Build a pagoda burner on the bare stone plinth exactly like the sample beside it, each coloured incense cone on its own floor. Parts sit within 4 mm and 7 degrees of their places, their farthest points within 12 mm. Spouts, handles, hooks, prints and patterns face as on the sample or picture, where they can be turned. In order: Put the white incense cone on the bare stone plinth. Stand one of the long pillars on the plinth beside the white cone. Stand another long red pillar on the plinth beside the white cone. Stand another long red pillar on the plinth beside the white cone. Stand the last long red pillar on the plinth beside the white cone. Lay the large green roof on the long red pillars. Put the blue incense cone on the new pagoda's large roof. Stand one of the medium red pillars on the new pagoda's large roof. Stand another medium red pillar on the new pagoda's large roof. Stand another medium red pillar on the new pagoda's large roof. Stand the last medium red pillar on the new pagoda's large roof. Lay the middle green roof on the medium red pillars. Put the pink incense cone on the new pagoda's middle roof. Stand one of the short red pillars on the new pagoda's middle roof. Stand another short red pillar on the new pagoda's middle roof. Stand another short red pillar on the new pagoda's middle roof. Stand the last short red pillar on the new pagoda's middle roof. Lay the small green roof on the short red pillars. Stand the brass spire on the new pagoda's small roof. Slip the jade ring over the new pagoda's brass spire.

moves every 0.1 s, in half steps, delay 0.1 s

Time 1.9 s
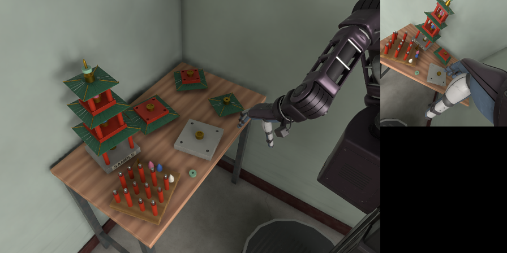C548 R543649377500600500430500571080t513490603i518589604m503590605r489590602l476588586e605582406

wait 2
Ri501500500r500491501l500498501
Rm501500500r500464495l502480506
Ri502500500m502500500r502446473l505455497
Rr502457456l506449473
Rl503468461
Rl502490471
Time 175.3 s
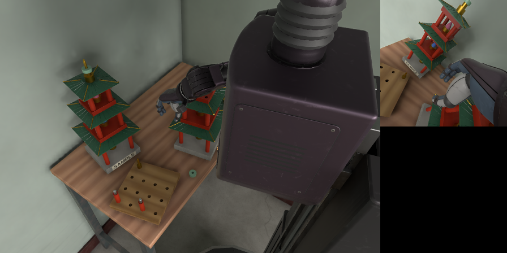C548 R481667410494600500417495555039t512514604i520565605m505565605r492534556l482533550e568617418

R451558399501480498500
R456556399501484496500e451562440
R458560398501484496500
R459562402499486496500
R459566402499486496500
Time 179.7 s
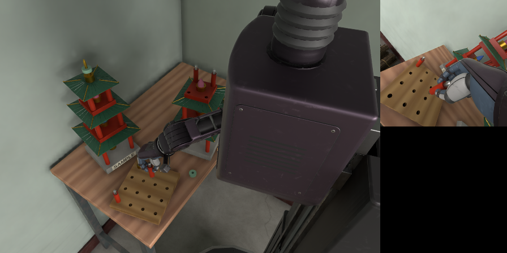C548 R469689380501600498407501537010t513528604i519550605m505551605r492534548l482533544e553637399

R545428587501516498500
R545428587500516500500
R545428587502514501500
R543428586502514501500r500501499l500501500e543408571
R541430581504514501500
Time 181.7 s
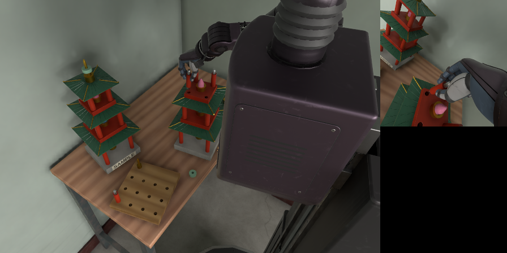C548 R498648437498600502424497565010t511528604i519549605m505551605r491536547l482535543e584599419

hold
Rt501510496i500496499
hold
R497498497
hold
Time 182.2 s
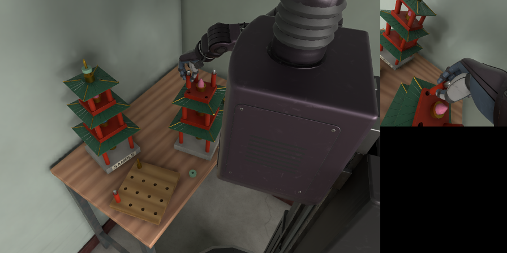C548 R498648437498600502425497566009t511528604i520549605m505551605r491536547l482535543e584599419

R497498497
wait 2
R499500497499500502500
R499502496497500503500
R499506496
R499508497499500502500
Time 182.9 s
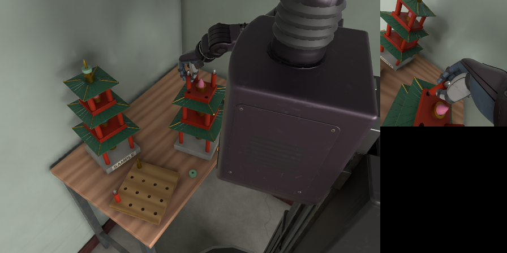C548 R498648437497600500425497566009t511528604i520549605m505551605r491536547l482535543e585600419

R499512497
R499512497t502510497i499495499m501494498
R497508497
hold
R498502499
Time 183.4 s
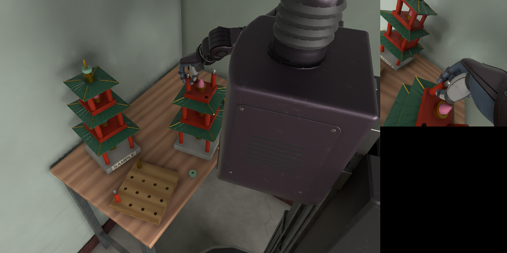C548 R498651436496600501425497566009t512528604i520549605m506551605r491536547l482535543e585601418

hold
hold
R501512498t502516495i498493497m499491497
R501522498t503519493i498491496m499490496
R501528498t503520492
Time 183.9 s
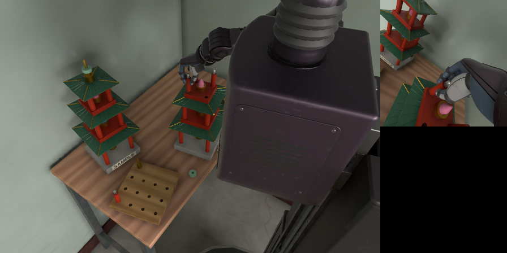C548 R498652437496600501425496565009t512528604i520549605m506551605r491536547l482535543e585601418

R501526498m499490495
R498520499
hold
hold
hold
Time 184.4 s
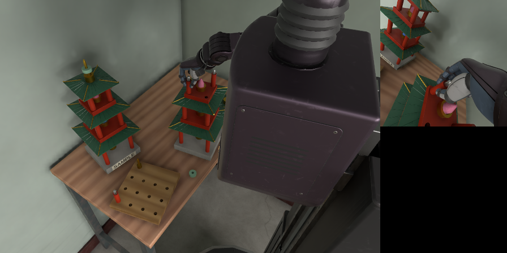C548 R498654436495600501424496565008t512529603i520548605m505551605r491536547l482535543e585603417

R500506500t502510497i499495498m500494498
R500502500t500501500i500500501m500500501
R498496499t500498500i500502500m500502500
R498488499t500496500i500504500m500504500
R498472499t500490500i500512499m500511499r500500501l500500501
R497456497t500485500i500515500m500512500r500498505l500500503
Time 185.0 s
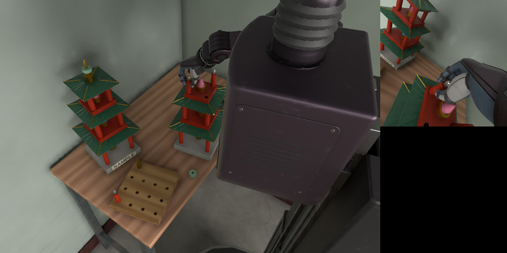C548 R498653437496600500425497566015t512525604i521552605m505554605r491536547l482535543e585602417

R488454487500498500500t500490500i499511500r500499503l501498504
R476462479500494500500r500498505l500499503e483480524
R463488467501492498500r500499504l501498503
R457516461501492498500t501500500r500499504
R454534456501492498500t501500501r500500502l501499502
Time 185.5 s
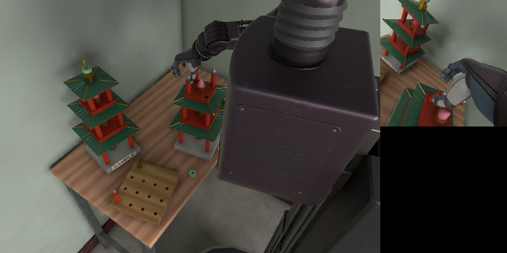C548 R494646432497600501422497563039t512514604i520565605m505565605r492534554l482533548e582598422

R454540456500492500500r500500501
R455544454500492500500l500500501
R453550449500490500500
R446556442500488500500
R440562436501486498500
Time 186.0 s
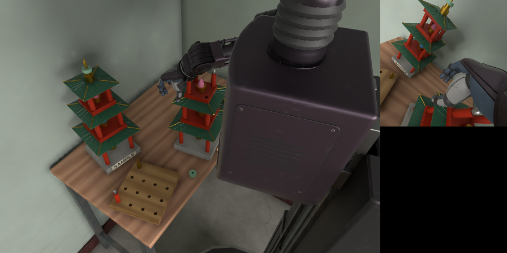C548 R483657422497600501418497557039t513514605i520565605m505565605r492534555l482532550e571606424

R437566428501486498500
R434568423501486498500
R434568419500486500500
R434568419500486500500
R432566418500486500500
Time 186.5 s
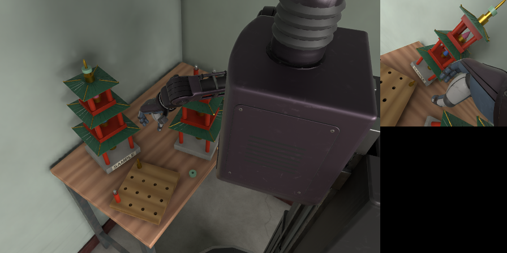C548 R468673404498600501412498547039t513514605i520565605m505565605r492534555l482532550e556627413

R430562417498486499500
R430560417498486499500
R430558417499486497500
R432560418499486497500
R432560422498486499500
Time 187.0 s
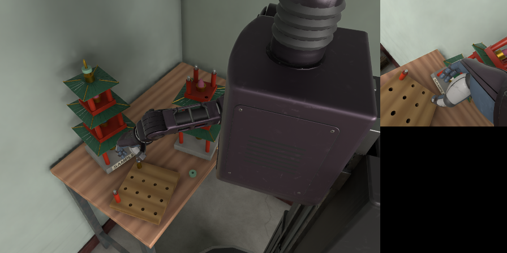C548 R451688384500600500407500536039t513514605i520565605m505565605r492534555l482532550e539639397

R440562431498488499500
R449562441500490500500
R467556461500492500500
R483548477500494500500e473498482
R493532491
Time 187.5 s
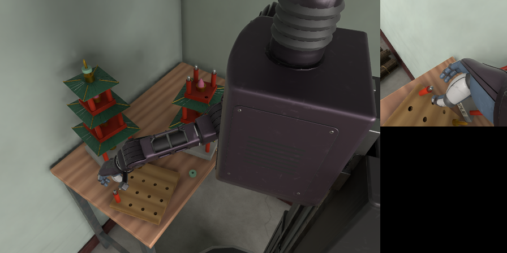C548 R439703370501600500404501528039t513514605i520565605m505565605r492534555l482532550e524643384

R499520497
R501508498
hold
hold
hold
hold
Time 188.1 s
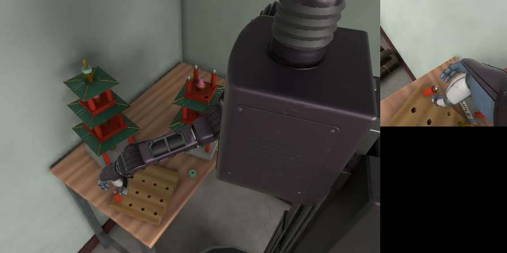C548 R438707370501600500404501527039t513514605i520565605m505565605r492534555l482532550e522642383

hold
R503500499
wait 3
R498516499t500512500i500489500m500489500
R496532499
R496544499501500503500t500512500i500489500m500488500
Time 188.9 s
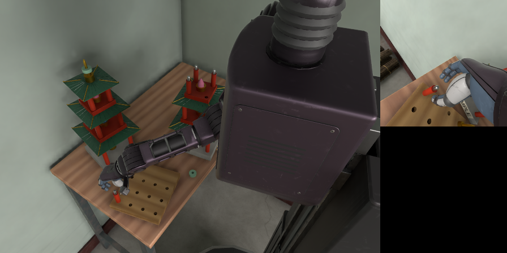C548 R439707370501600500404501527034t513516605i520563605m505563605r492534555l482532550e522642383

R497546497t500502499i500499500m500499500
R499538497t500507498i500497499m500497499r500500499l500501499
R499526497t500501500i500501500m500499500r500500501l500500501
R500514500t500505499i500497500m500497499r500500499l500501500
Rt500508498i499496500m500496499r500500498l500500498
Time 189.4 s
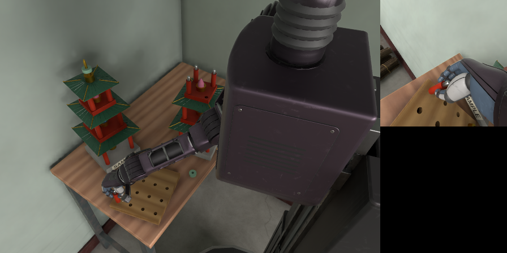C548 R438717370500600500404500527013t513527604i520553605m505553605r492534555l482533549e519642378

R501500498t501509497i499496499l501500498
Rm500496499r500500498l501500498
R501494498t501508498i500496499m500495499r500500498l501501498
R501488498i500495499m500495498r500500498
R499472497500498500500r500500498l500500498
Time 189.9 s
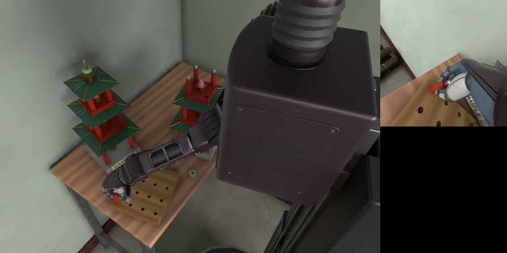C548 R438717370500600500404500527010t513529604i519553605m505552605r492534552l483533547e519643378

R499458496t500510497m500494498r500500498l500500498
R500440483500494500500r500500498
R503426469500492500500i499495498r500500498l500500498
R502418452500488500500r500501498l500501498
R504416442500488500500e504498508
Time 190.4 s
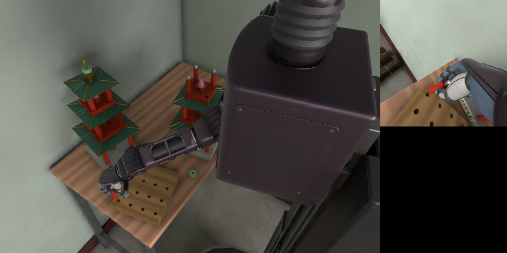C548 R438706367500600500403500524010t513529604i520552605m505551605r492534549l482534544e523643382

R502420437500488500500
R502424441500490500500
R502440452501490498500t500511497r499501499
R501454462
R500472477500496500500
